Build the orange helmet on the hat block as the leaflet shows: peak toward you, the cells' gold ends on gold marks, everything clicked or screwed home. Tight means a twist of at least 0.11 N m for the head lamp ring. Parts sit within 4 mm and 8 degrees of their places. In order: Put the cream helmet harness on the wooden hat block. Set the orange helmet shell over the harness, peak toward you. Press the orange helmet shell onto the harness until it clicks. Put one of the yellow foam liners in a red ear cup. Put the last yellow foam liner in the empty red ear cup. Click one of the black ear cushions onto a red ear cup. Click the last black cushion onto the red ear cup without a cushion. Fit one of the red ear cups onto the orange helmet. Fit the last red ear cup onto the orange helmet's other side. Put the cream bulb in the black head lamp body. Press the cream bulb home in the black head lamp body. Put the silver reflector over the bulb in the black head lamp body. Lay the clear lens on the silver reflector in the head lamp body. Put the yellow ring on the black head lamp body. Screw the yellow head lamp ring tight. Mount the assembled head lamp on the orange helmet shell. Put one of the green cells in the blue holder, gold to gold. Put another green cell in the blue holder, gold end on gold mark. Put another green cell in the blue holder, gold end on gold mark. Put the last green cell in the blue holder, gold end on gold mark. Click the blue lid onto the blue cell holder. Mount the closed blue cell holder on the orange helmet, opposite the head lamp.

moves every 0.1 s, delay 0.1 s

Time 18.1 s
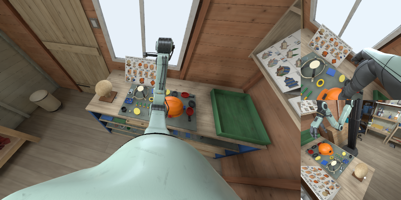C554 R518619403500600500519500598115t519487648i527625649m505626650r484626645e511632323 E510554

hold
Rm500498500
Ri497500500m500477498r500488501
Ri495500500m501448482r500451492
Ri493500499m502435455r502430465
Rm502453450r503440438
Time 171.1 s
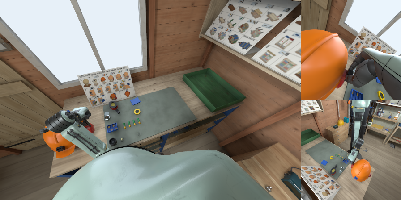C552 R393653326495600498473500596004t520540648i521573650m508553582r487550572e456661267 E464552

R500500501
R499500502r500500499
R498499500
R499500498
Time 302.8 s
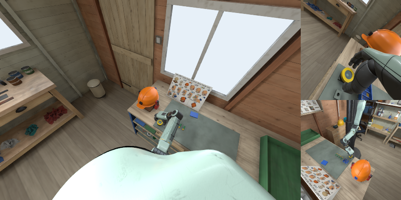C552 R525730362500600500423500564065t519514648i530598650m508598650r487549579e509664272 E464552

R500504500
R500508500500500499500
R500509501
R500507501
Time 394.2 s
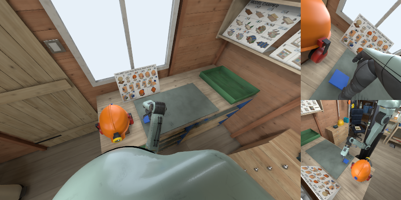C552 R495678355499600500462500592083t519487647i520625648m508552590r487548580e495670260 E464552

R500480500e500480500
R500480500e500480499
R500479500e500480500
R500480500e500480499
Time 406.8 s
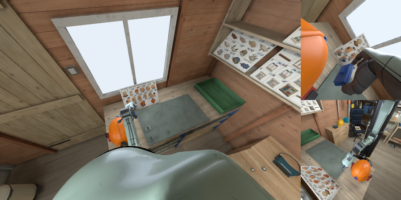C552 R461705374532593516454500589050t519510649i520604650m508554576r486552568e486668260 E464552

R478497504497478505500i500485500
R478497505496477505500t501515500
R478496505496477505500t501514500i501486500
R478496505496478504500t501516500i502484500
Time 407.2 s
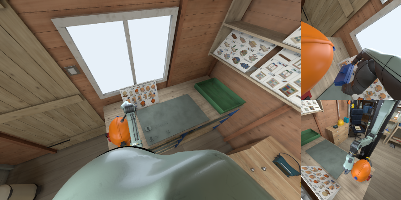C552 R451704377520596521427500568051t519510649i519604650m508554576r486552568e485667266 E464552

R479497504495478503500t501521498i502479499
R478497504495477503500t501525497i502475498
R478496504495477503500t501527497i502473498
R478496504494478502500t501525498i502474498
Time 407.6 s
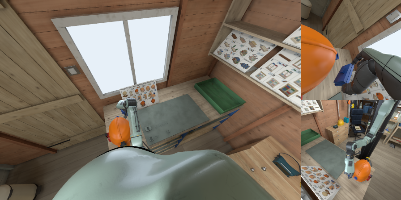C552 R440702378508597521408500539050t519510649i520604650m508554576r486552568e483663277 E464552

R477496504494478502500t501523498i502476498
R477496503494477501500t501521498i502478498
R477496502494477500500t501520499i502479499
R478496500495478500500t501519499i501481499
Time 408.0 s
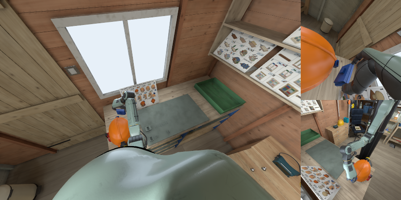C552 R430701380501599514400500505050t519510649i520604650m508554576r486552568e480656292 E464552

R480496496495480500500t501518499i501483499
R486496493496483500500t501518499
R491496491497486500500
R496498491498492500500t501517499
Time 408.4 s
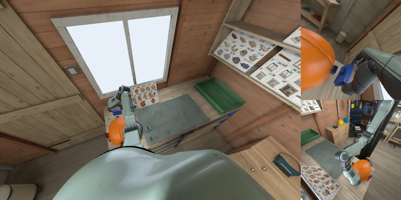C552 R421700378498600507404500474051t519509649i520604650m508554576r486552568e474647304 E464552

R500499492499496500500
R501499495
Rt501516499i501484500
hold
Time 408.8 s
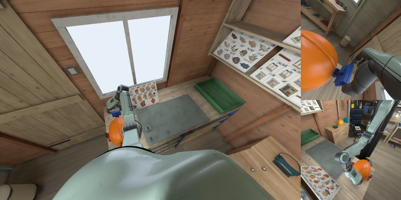C552 R420700375497600505406499465051t519509649i520604650m508554576r486552568e473646305 E464552

Ri501485500
Rt501518499i501481499
Rt501522498i501478498
Rt502523498i502477498
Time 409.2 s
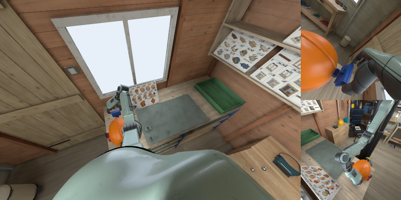C552 R420700375497600505406499465051t519510649i520604650m508554576r486552568e473646305 E464552

hold
Rt501521498i502480499
Rt501519499i502482499
Rt500518499i501483499
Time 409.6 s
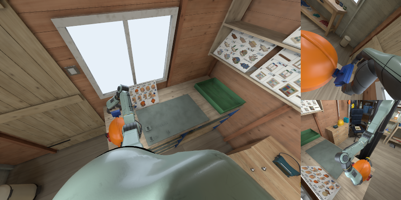C552 R420700375497600505406499465050t520509649i520603650m508554576r486552568e473646305 E464552

Rt501517499
Ri501484499
Rt501516499i501484500
R500500498502500501500
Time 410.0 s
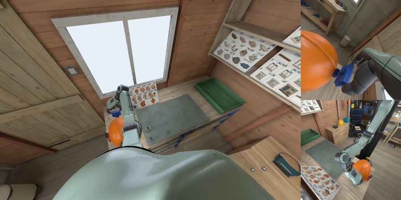C552 R420700375497600505406499465051t519509649i519604650m508554576r486552568e473646305 E464552

R500501497505500502500t501515499i501485500
R501503495508499503500t501517499i502482499
R502504494510499503500t501521499i502479499
R502503495509499503500i502478499
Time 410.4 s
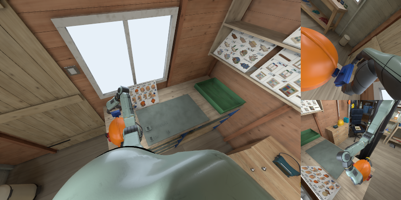C552 R420700374494599512406499465051t520509649i520604650m508554576r486552568e474650300 E464552

R501502496506499502500i501479499
R500501498503500501500t501520499i501480499
hold
hold
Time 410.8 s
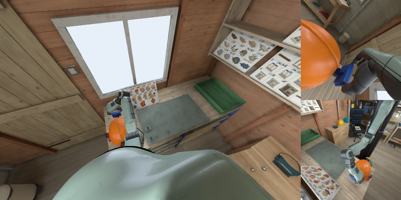C552 R421701373491597522407500464050t520509649i520603650m508554576r486552568e476655294 E464552

hold
hold
R502500500
R503501500
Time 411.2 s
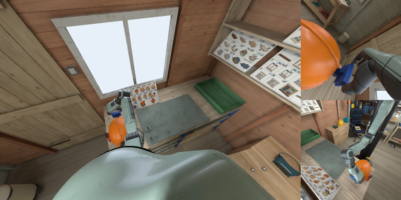C552 R420701373491597522407500464050t520509649i519603650m508554576r486552568e476655294 E464552

R503502499
R502502499501499500500
R500502499
R499502500
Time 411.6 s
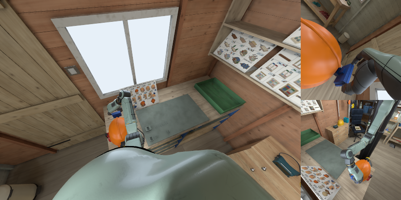C552 R421702373491597523407500463050t520509649i519603650m508554576r486552568e477655294 E464552

hold
R498501501
R498502501
R499501500
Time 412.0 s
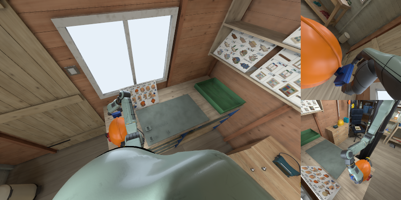C552 R421703373491597523407500463050t520509649i519603650m508554576r486552568e476655294 E464552

R499501500
R499501500
R500502499
R501502499
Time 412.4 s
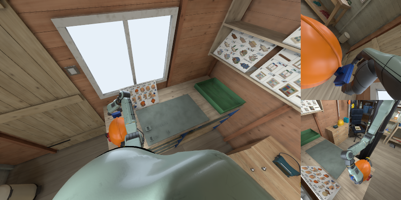C552 R420704373491597523407500463050t520509649i519603650m508554576r486552568e476655294 E464552

hold
R501500500
hold
hold
hold
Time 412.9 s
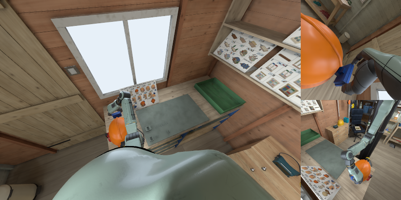C552 R421705373491597523407500463050t520509649i519604650m508554576r486552568e476655294 E464552

R500501500
R500503500
R499504499t501521498i502479499
R498505499
R498504499
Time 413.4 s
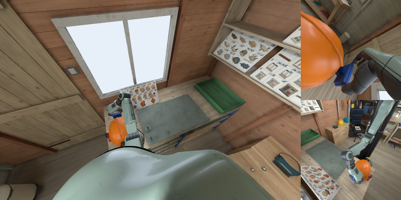C552 R421706373491597523407500463050t520509649i519603650m508554576r486552568e476655294 E464552

R499503499t500516499i501485499
R499502499t500505500i500495500
Rt500499500i500501500
hold
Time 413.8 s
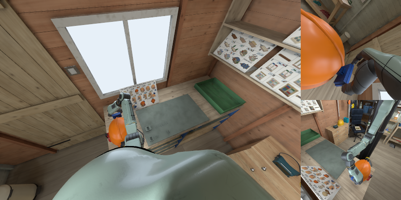C552 R420708373491597523407500463051t519509649i520604650m508554576r486552568e476655293 E464552

Ri500501500
Rt500499500
Rt500497500i500503500
Rt500492500i500507500m500499504r500499503
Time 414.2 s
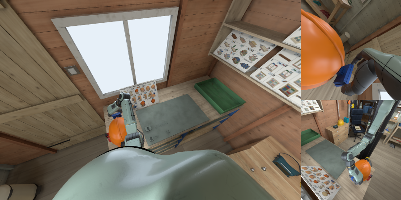C552 R420708373491597523407500463054t519507649i520606650m508554576r486552568e476655293 E464552

Rt500493500m500500507r500499506
Rt500496500i500503500m500500507r500499506
Rm500500507r500499507
Rm500499506r500499506
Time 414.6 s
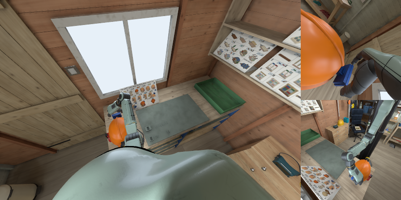C552 R420708373491597523407500463064t519500649i520612650m508553582r487550573e476655293 E464552

Rm500499505r500498505
hold
Rm500500502
hold
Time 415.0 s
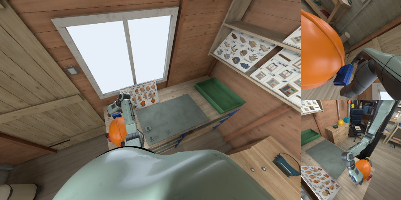C552 R420708373491597523407500463063t519500649i520612650m508552589r487548579e476655293 E464552

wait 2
R500497500
R500492500
R503484499
R506477498
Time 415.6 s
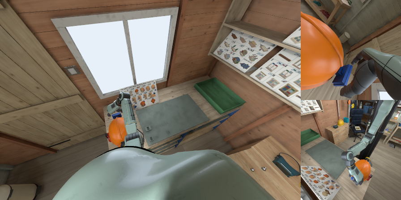C552 R420706373491597523407500463063t519500649i520612650m508552590r487548580e476655293 E464552

R513470496
R520465493
R527462491
R531463489
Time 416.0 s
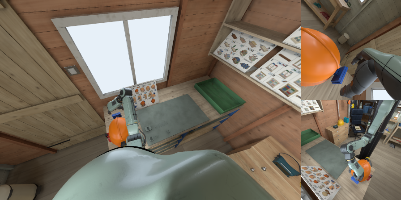C552 R427691370491597523407500463063t519500649i520612650m508552590r487548580e478656292 E464552

R531467490
R527474491
R519483494
R511490497
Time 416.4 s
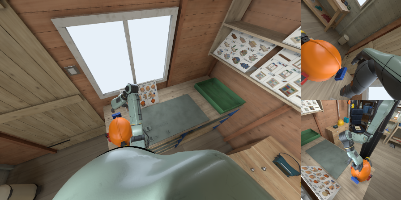C552 R439678366491597524407500463063t519500649i520612650m508552590r487548580e483657291 E464552

R505496499
R501499500
hold
hold
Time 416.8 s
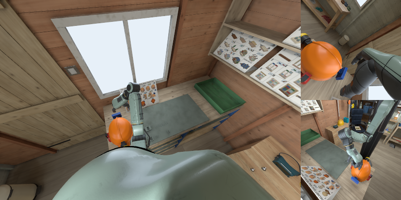C552 R441676365491597523407500463063t519500649i520612650m508552590r487548580e484657292 E464552

hold
hold
hold
hold
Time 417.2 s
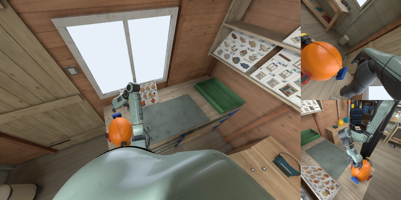C552 R441676365491597523407500463063t519500649i520612650m508552590r487548580e484657292 E464552

hold
hold
hold
hold
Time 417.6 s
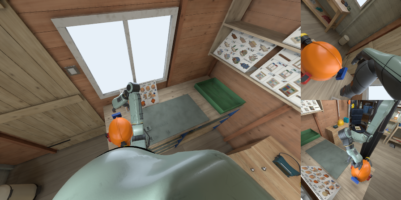C552 R441676365491597523407500463063t519500649i520612650m508552590r487548580e484657292 E464552

done
